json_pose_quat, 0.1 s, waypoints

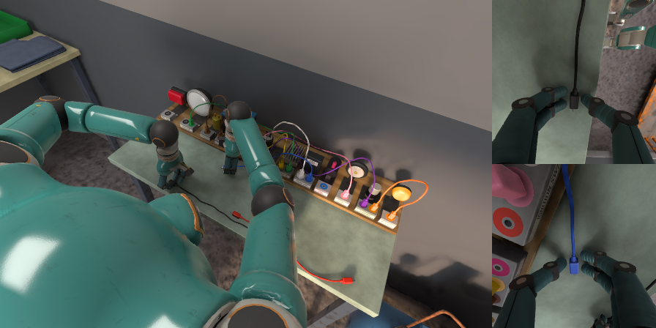R 498 90 18, -7 9 -99, -85 -53 1, 20, tips 0 -19 145, 12 17 146, -12 18 146. L 342 210 17, 1 9 -100, -100 3 -1, 19, tips 0 19 145, 12 -17 146, -12 -18 147. Base. Camera 12 -221 729, 57 29 -77, 50 -86 5
{"right": {"position": [0.498, 0.090, 0.018], "rotation": [0.025, -0.873, 0.485, 0.051], "gripper": 0.020, "thumb": [0.000, -0.019, 0.145], "index": [0.012, 0.017, 0.146], "middle": [-0.012, 0.018, 0.146]}, "left": {"position": [0.342, 0.210, 0.017], "rotation": [0.036, -0.696, 0.716, 0.030], "gripper": 0.019, "thumb": [0.000, 0.019, 0.145], "index": [0.012, -0.017, 0.146], "middle": [-0.012, -0.018, 0.147]}, "base": [0.000, 0.000, 0.000]}

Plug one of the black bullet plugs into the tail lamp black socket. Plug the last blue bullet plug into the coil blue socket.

{"right": {"position": [0.498, 0.092, 0.015], "rotation": [0.026, -0.873, 0.485, 0.051], "gripper": 0.014, "thumb": [0.000, -0.014, 0.144], "index": [0.012, 0.015, 0.146], "middle": [-0.012, 0.016, 0.146]}, "left": {"position": [0.342, 0.209, 0.014], "rotation": [0.037, -0.701, 0.712, 0.029], "gripper": 0.011, "thumb": [0.000, 0.013, 0.143], "index": [0.012, -0.014, 0.145], "middle": [-0.012, -0.012, 0.145]}}
